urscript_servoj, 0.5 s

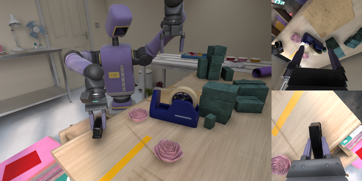R joints 116 8 -110 53 -85 64 40, 576 -41 204, 42 3 -91, 9 -100 0, 26. L joints 165 43 -127 75 127 -111 24, 379 249 412, 0 0 -100, 0 100 0, 68. Torso joints 154. Camera 1005 76 498, -93 3 -38, 5 100 -5
servoj([2.0238, 0.1483, -1.9279, 0.9179, -1.4820, 1.1095, 0.7031]) # right
rq_move(159) # right
servoj([2.8724, 0.7561, -2.2082, 1.3050, 2.2178, -1.9341, 0.4248]) # left
rq_move(0) # left
set_torso([0.154])

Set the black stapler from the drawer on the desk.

servoj([1.9435, 0.0664, -1.9181, 0.7209, -1.4694, 1.0860, 0.6019]) # right
rq_move(255) # right
servoj([2.8697, 0.7543, -2.2084, 1.3013, 2.2179, -1.9340, 0.4229]) # left
